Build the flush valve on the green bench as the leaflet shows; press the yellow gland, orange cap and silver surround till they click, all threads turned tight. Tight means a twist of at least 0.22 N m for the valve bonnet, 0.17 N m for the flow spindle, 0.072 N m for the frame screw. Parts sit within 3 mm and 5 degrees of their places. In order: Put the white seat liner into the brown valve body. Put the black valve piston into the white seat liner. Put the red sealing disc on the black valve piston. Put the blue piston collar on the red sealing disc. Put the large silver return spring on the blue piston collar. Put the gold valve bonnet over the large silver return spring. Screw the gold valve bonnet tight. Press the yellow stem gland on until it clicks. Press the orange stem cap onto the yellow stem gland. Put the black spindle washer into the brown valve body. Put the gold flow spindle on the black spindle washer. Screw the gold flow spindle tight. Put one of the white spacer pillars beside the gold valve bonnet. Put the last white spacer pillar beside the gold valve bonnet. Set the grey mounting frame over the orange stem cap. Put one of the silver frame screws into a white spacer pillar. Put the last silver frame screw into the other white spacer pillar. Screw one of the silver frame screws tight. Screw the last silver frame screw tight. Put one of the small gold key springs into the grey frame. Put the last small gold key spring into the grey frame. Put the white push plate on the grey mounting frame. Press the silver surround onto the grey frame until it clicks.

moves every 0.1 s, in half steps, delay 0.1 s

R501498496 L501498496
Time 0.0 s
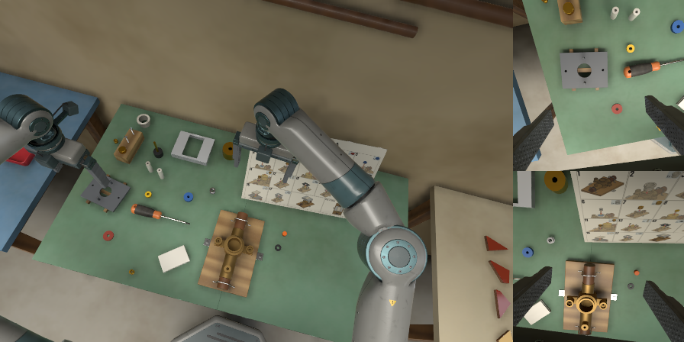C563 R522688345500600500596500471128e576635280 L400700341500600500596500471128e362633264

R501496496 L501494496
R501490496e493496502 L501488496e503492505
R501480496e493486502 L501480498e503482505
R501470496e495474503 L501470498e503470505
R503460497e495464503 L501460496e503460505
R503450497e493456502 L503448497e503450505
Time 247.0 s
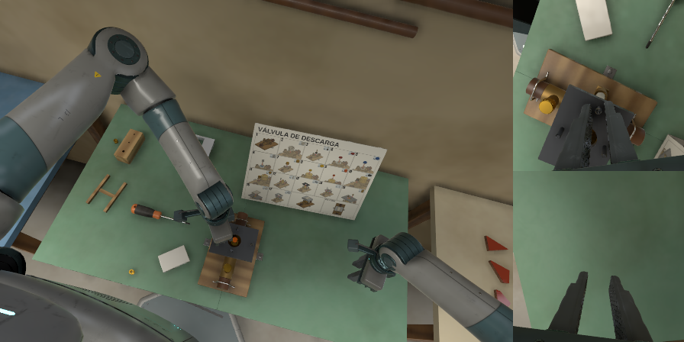C563 R595726285500600500547500588030e624612220 L494728310504600495461506592018e441615364

L498500498500452500500
L500498498500452500500
L500498498500452500500
L498498498500450498500
L498498500500450498500
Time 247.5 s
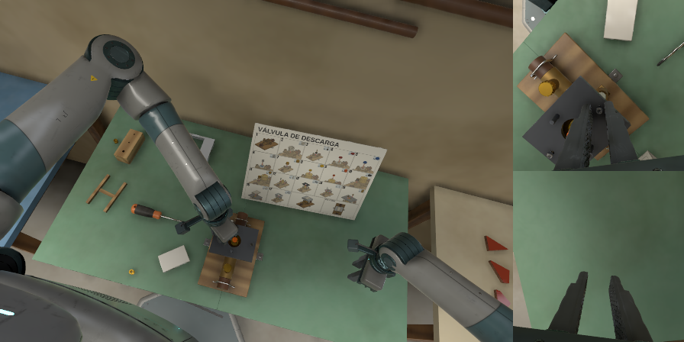C563 R595726285500600500547500588030e624612220 L494728309505600496433506574018e438620364

L498500500500450498500
L498500500500452500500
L498498500500452500500
L498498498500452500500
L498498498500450500500
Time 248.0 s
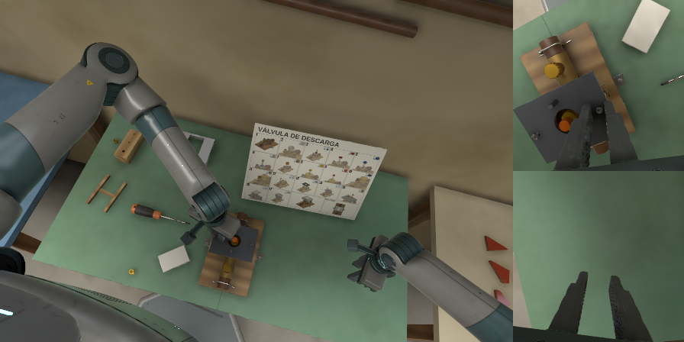C563 R595726285500600500547500588030e624612220 L495728310506600498412507547018e434625364

L498498500500450498500
L498498498500450498500
L496500501500452498500
L498498500500452500500
L498500498500452500500
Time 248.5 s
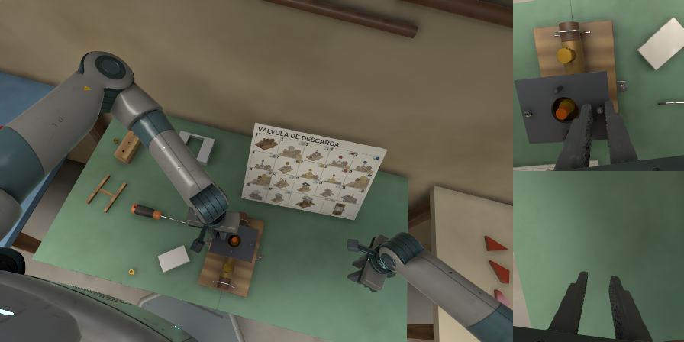C563 R595726285500600500547500588030e624612220 L495728310508600500401508514018e431631364

L498498498500450500500
L498498498500450498500
L498498498500450498500
L498498500500452498500
L498498498498452500500
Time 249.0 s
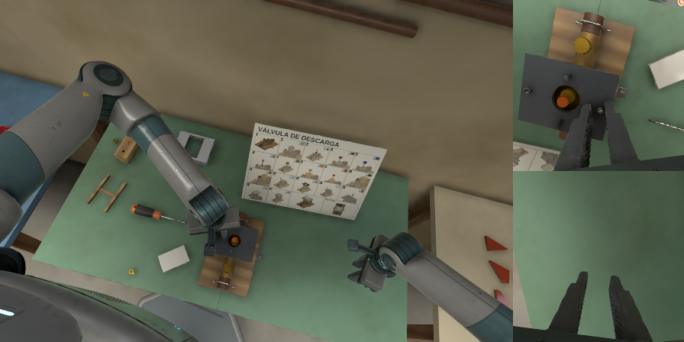C563 R595726285500600500547500588030e624612220 L495728310508600502402508480018e429636363

L496498501498452500500
L498498500500450500500e495520495
L496500499500450500500
L498498498500450498500
L498498498500452498500
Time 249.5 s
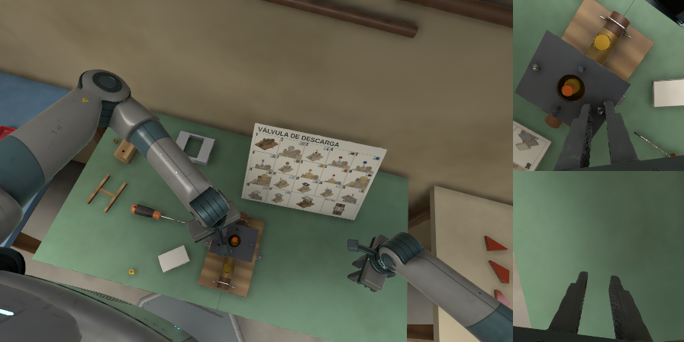C563 R595726285500600500547500588030e624612220 L495728310507600503415507448018e427641362

L496498499500452498500
L496498499498452500500
L498498500498450500500
L498500500498450500500
L498500498500450498500
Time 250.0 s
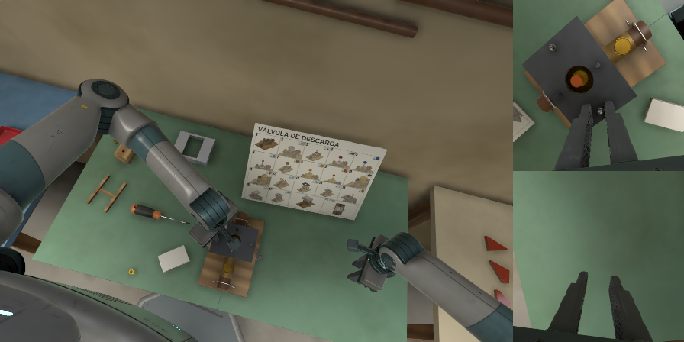C563 R595726285500600500547500588030e624612220 L494728310506600504437507423018e425647360

L496500499500452498500
L496498499500452498500
L496498501500452500500
L498498498498450500500
L498498498498450500500
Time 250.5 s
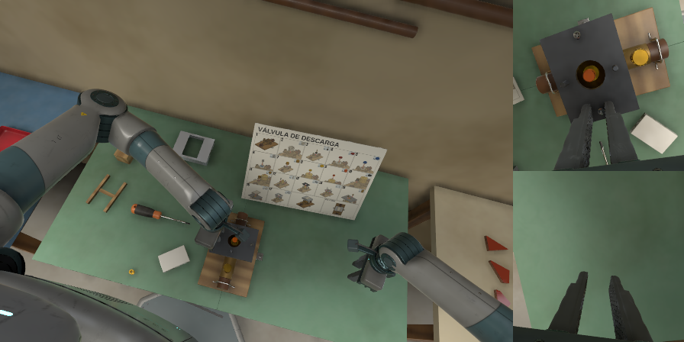C563 R595726285500600500547500588030e624612220 L494728310505600505466507406018e424652358

L498498498498450498500e496520491
L496498499500452498500
L496498499500452498500
L496498499498452498500
L498498498498450500500
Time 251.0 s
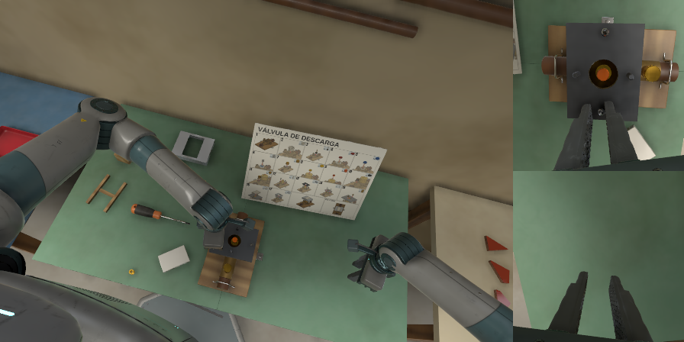C563 R595726285500600500547500588030e624613220 L494727310503600506500506400018e423657355

L498500498498450500500
L498500498498450500500
L498500498500452498500
L496498499500452498500
L496498499500452498500
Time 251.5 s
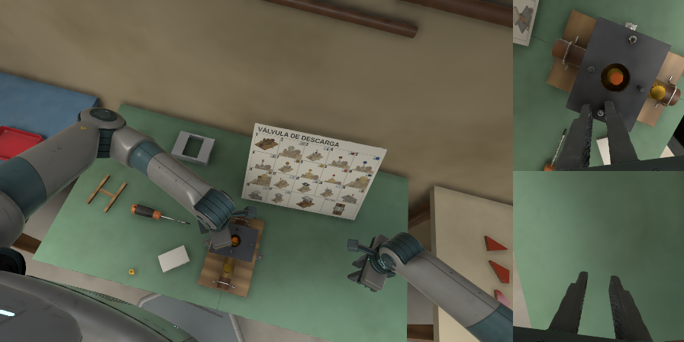C563 R595726285500600500547500588030e624613220 L494728310502600505533504406018e421662352

L496498499498450498500
L498498498498450500500
L498498498498450500500
L497498497498452500500e499518486
L497498497498452498500
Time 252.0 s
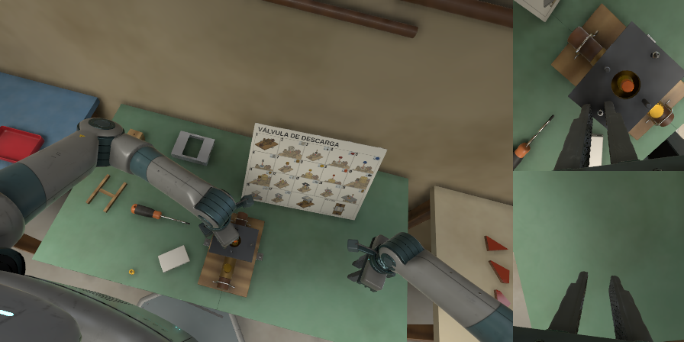C563 R595726285500600500547500588030e624613220 L494727310500600504563503422018e420667349

L498498498498452498500
L498500498498450498500e497508495
L498498498498450498500e501496504
L498498498498452500500
L498498498498454500500
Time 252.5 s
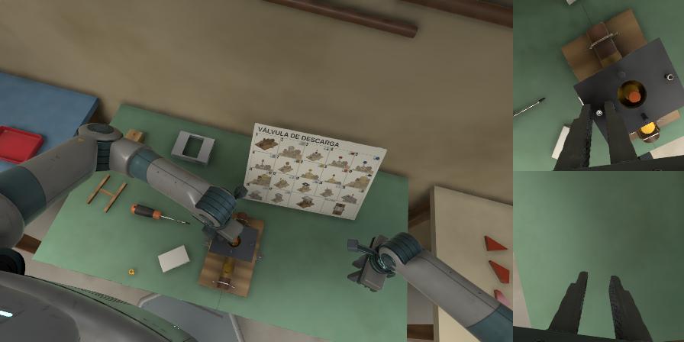C563 R595726285500600500547500588030e624612220 L494727310500600502585501448018e419670347

L498498498500466500500
hold
hold
hold
hold
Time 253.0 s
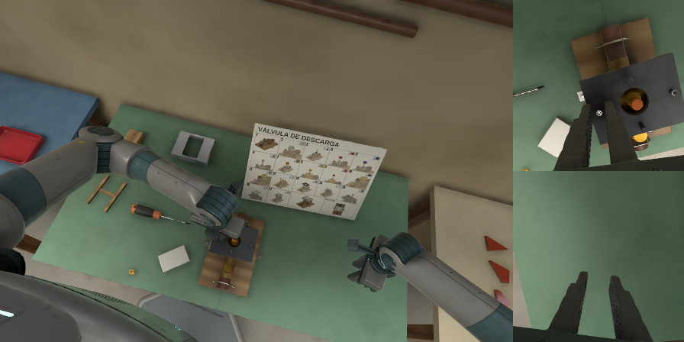C563 R595726285500600500547500588030e624613220 L494727310499600502593501464018e419671346

hold
hold
hold
L495498497
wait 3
L496500499498484498500e498488509
L498500498498470498500e499482513
L498498500498458498500
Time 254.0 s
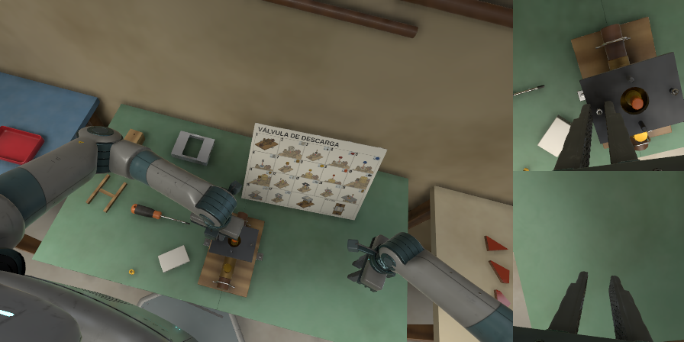C563 R595726285500600500547500588030e624613220 L494727310499600502594501466018e419671346

L498498498498456498500
L498498498498466498500
hold
L498498498500492500500
hold
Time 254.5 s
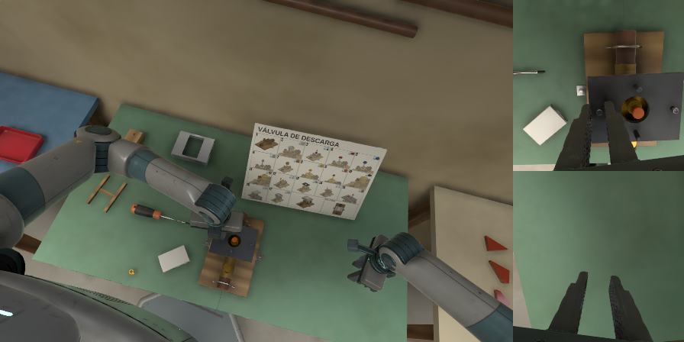C563 R595726285500600500547500588030e624612220 L494727310500600500599500490018e418671346

hold
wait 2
L498500498
hold
L498500498500508500482
L498498498500546500500e507472521
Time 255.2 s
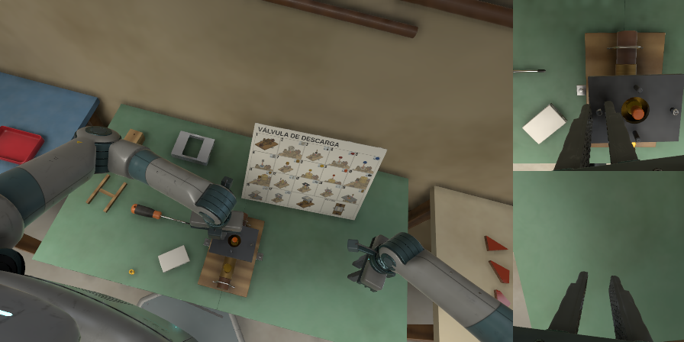C563 R595726285500600500547500588030e624612220 L494727310500600500600500491018e418671346

L496498499500590500500
L496498499500624500500
L496498499500640500500
L494498499500646500500e524426544
L494498499500648500500
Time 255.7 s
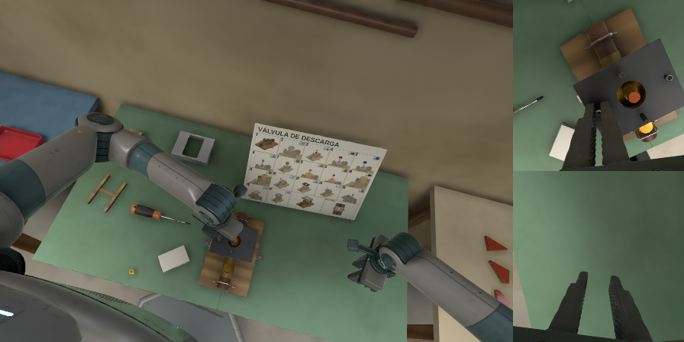C563 R595726285500600500547500588030e624612220 L494727310500600500579500438008e420663352

L494498499500648500500
L494498499502650502500
L494498501502650502500
L492498502502644502500e534428525
L492498502502618502500e529438520
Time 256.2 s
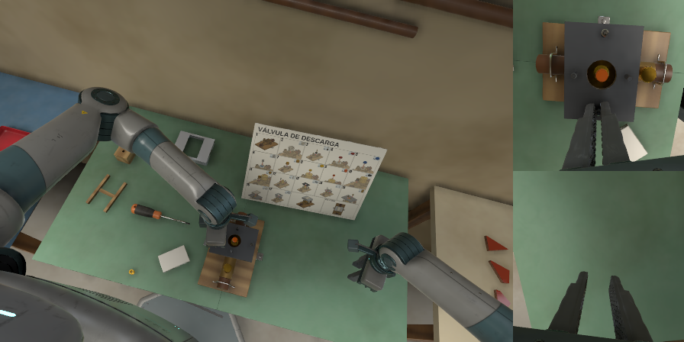C563 R595726285500600500547500588030e624613220 L494728309501600500489500401008e425650359

L493498504502590502500
L493498504502566502500
L493498504502556502500
L493498504502550502500
L493498504502554500500
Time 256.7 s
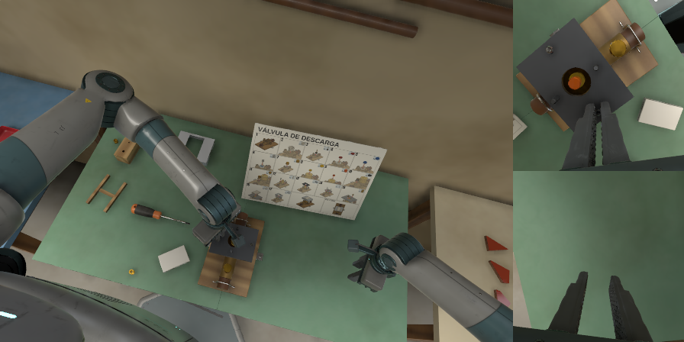C563 R595726285500600500547500588030e624612220 L494728309500600499431500428008e429641361

L495498503502580500500
L495500503502608500500
L495500503502632502500
L495500503502642502500
L495500505502648502500e546428504
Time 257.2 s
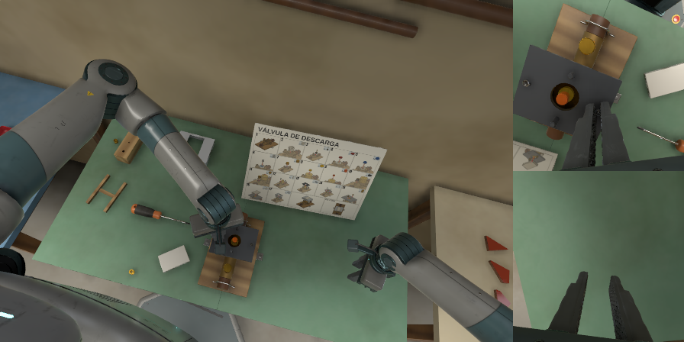C563 R595726285500600500547500588030e624612220 L494728309501600499402500478008e433633363

L495500505502644500500
L495500505502618500500
L497500505502590500500
L497500505502566500500
L497500505502556500500
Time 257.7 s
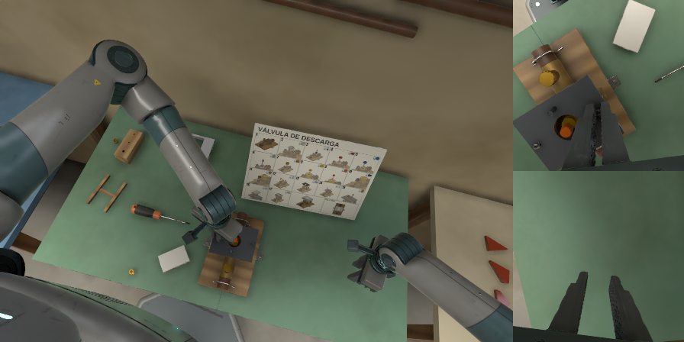C563 R595726285500600500547500588030e624612221 L494728309500600499422501562008e440622363

L497500505502550500500
L497500505502554500500
L497500505502580500500
L498500502502610500500
L498500502502632500500
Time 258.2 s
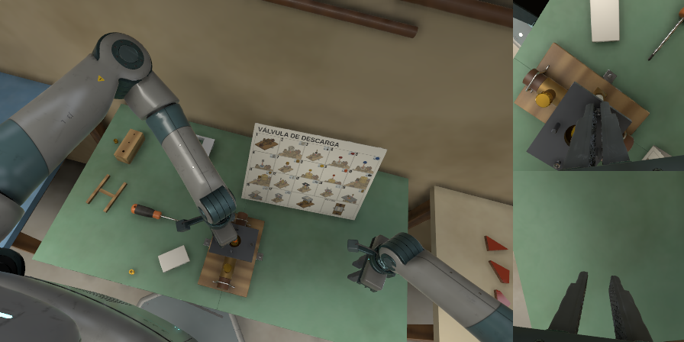C563 R595726285500600500547500588030e624612221 L494728309500600499453501588008e443616363

L498500502502628498510
L498500502502556498500
L498498500502474500500
L498498498500430500500
L498498498500428500500
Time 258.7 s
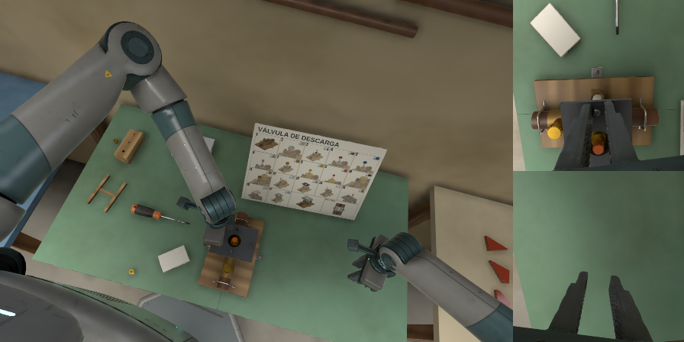C563 R595726285500600500547500588030e624612220 L494728310500600500508500600018e449610361

L496498499500438500500
L498498498500446500500
L498498498502450500500
L500498498502446500500
L498500498500420500500e479530505
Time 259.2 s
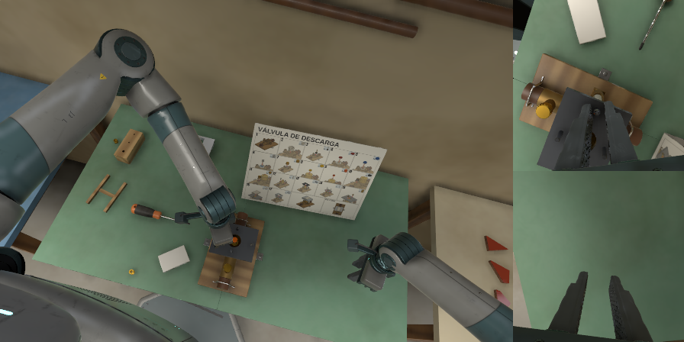C563 R595726285500600500547500588030e624612220 L494728310500600500464500593018e444615362

L498500498500390500500
L498498498500368500500
L496498499500358500500
L496498499502354500500
L498498498502352500500
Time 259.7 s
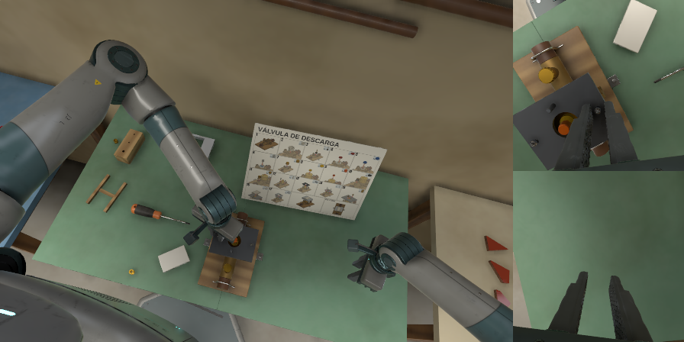C563 R595726285500600500547500588030e624613220 L494728310500600500411500546018e439624363

L498500498502352500500
L498500498500350500500
L498500498500350500500
L498498498500350500500e468564485
L496498499502352500500
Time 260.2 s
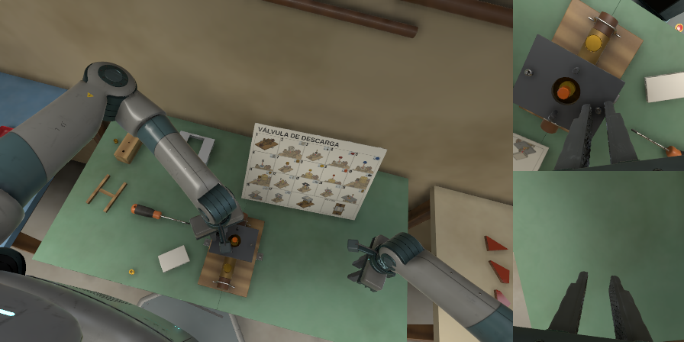C563 R595726285500600500547500588030e624613220 L494728310500600500414500448018e431638362

L498498498502352500500
L498500500502352500500
L498500500500352500500
L498500500500352500500e473566473
L496498499500352500500
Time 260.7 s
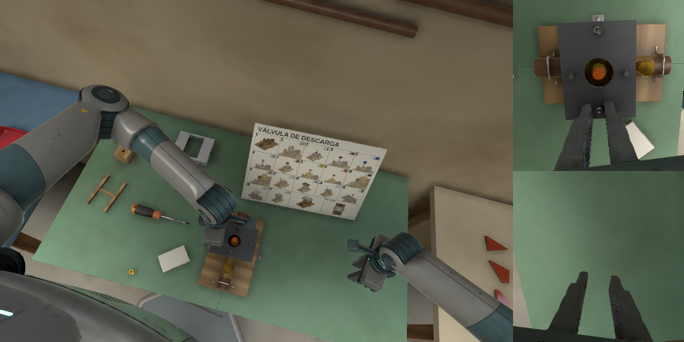C563 R595726285500600500547500588030e624612220 L494727310500600500499500400018e424651358

L496498499500350500500
L498498498502350500500
L498500498500350500500e482568457
L498500498502358500500
L496500499500398500500
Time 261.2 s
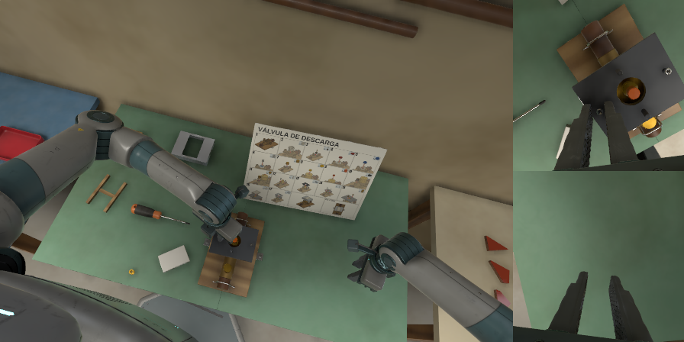C563 R595726285500600500547500588030e624613220 L494727310500600500585500448018e420665351

L496498499502442500500
L498498498
hold
L500498498500498500500
hold
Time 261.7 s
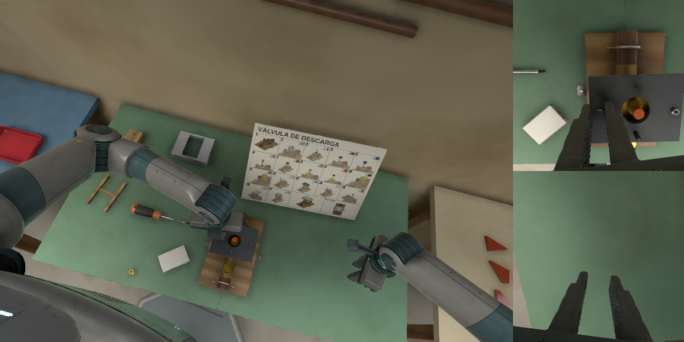C563 R595726285500600500547500588030e624612220 L494727310500600500600500491018e418671347

hold
L498500498500546500482
L498500498500592500500
L498498498500628500500e516436543
L496498499500642500500
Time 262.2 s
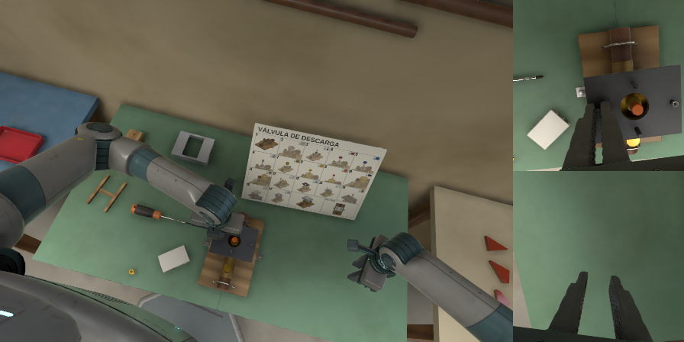C563 R595726285500600500547500588030e624612220 L494727310500600500596500472008e419668348

L494498499500646500500
L494500499500648500500e523426540
L494500501500648500500
L494500501500648500500
L494500501502648502500
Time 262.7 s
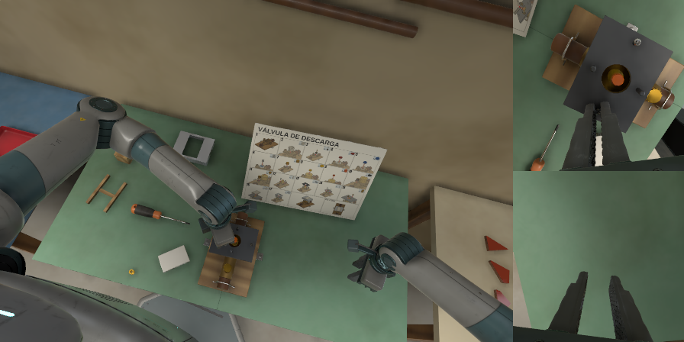C563 R595726285500600500547500588030e624612220 L494727310501600500529500404008e423655356

L494500501502648502500
L494500501502650502500e536424524
L494500501502644500500
L495500503502618500500
L495500503502588500500
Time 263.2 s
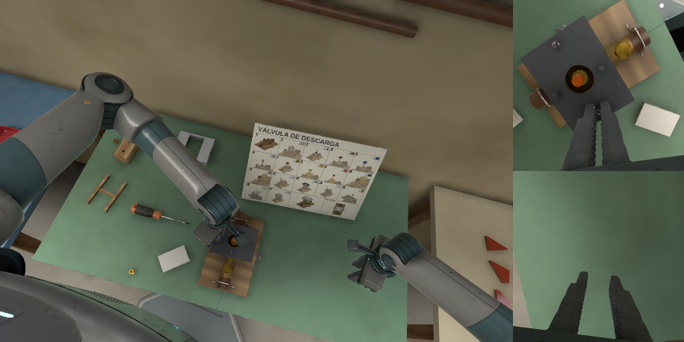C563 R595726285500600500547500588030e624612220 L494728309500600499434500425008e429641361

L495500503502566502500
L495500503502556502500
L495500503502550502500
L495500503502554500500
L495500503502578500500
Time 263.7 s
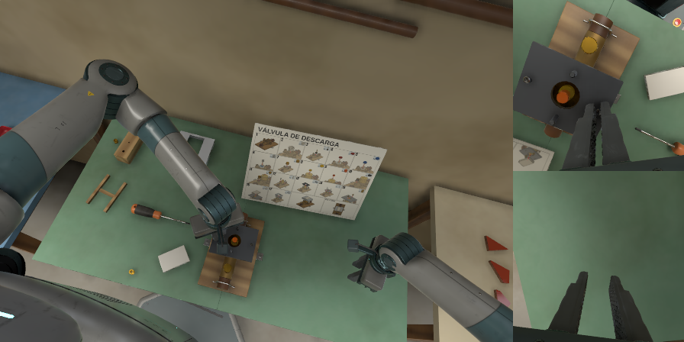C563 R595726285500600500547500588030e624612220 L494728309500600499405500468008e433634363

L495500503502608500500
L495500503502632500500
L495500503502644500500
L497500503502646500500
L497500503502648500500
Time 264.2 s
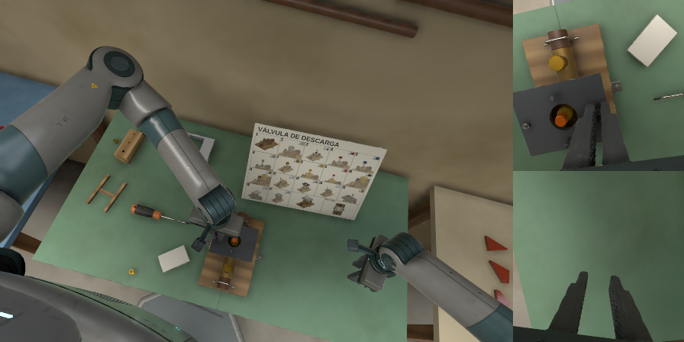C563 R595726285500600500547500588030e624612220 L494728309500600499408501538008e437625363

L497500503502648500500e553430490
L497500503502650500500
L497500503502648500500
L497500503502634500510
L497500503502558500500
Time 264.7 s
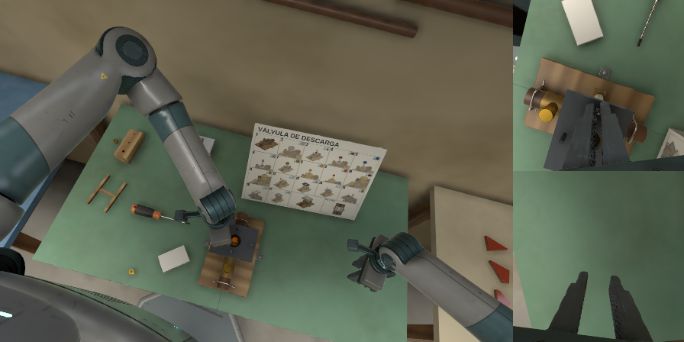C563 R595726285500600500547500588030e624612220 L494728309500600499484501599008e447612362

L498500502502470500500
L498498498500400500500
L498498498500368500500
L496498499500356500500
L498500498502352500500
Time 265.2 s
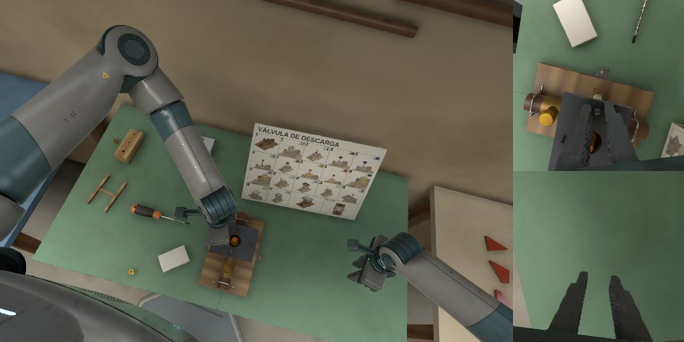C563 R595726285500600500547500588030e624612220 L494728310500600500473500596018e446613362

L498500498502352500500
L498500498502352500500
L498498498500352500500
L498498498500350500500
L498498498500350500500e464564494
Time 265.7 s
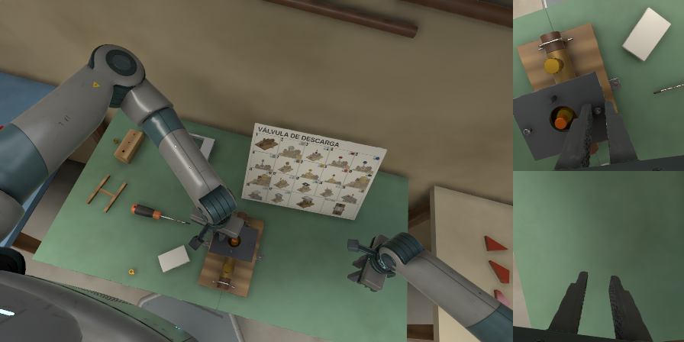C563 R595726285500600500547500588030e624612220 L494728310500600500404500528018e437627363

L498500498500350500500
L498500498502352500500
L498500498502352500500
L496498499502352500500
L498498498500352500500e471564480
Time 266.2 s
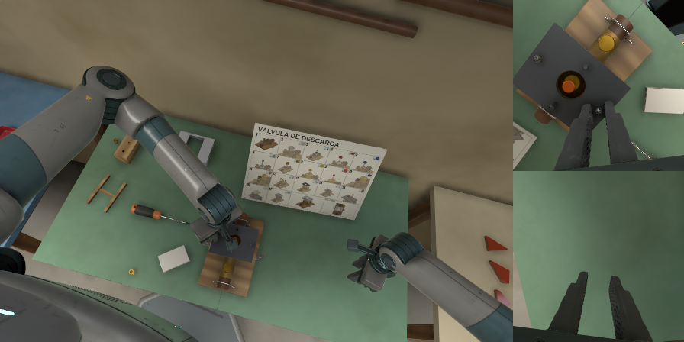C563 R595726285500600500547500588030e624612220 L494728310500600500426500432018e430640361

L498500500500350500500
L498500500500350500500
L498500498500350500500
L498498498500352500500e476566468
L496500499500352500500
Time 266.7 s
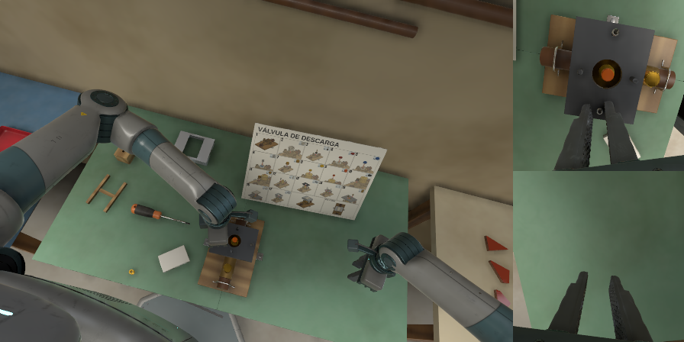C563 R595726285500600500547500588030e624612220 L494728310500600500520500402018e423654357

L496500499502352500500
L496500499502352500500
L498498498502358500500e484566457
L498498498500396500500
L498500498500440500500
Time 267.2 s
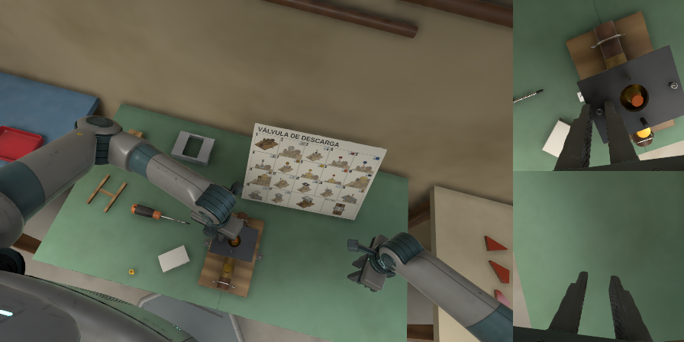C563 R595726285500600500547500588030e624612220 L494728310500600500594500465018e419668349

hold
hold
L498498498
hold
hold
hold
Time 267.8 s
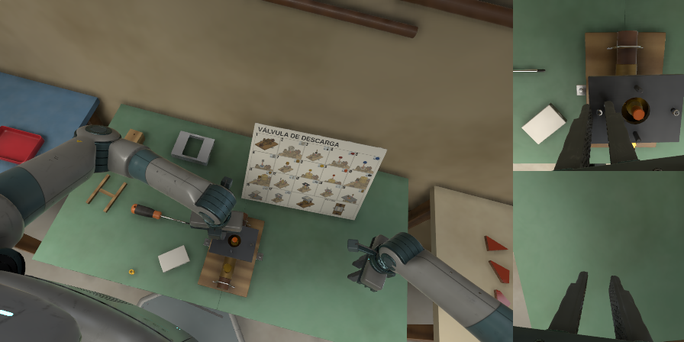C563 R595726285500600500547500588030e624612220 L494728310500600500600500491018e418671346

L498496498
hold
L498496498500508500482
L498498498500546500500
L498498498500590500500
L496500499500624500500e518436543
L496500499500640500500
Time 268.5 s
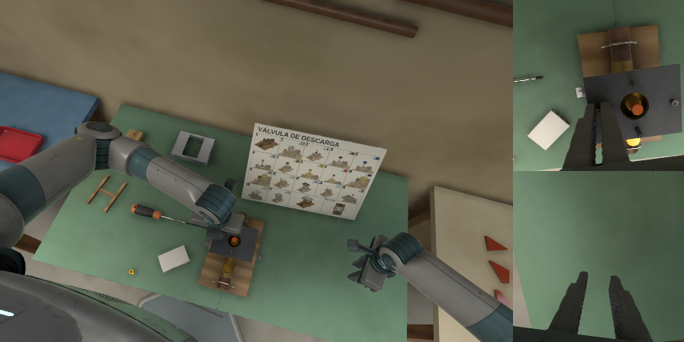C563 R595726285500600500547500588030e624612220 L494727310500600500596500472008e419668348

L494500499500646500500
L494500499500648500500
L494500499502648502500
L494500501502650502500e532426532
L494500501502650502500
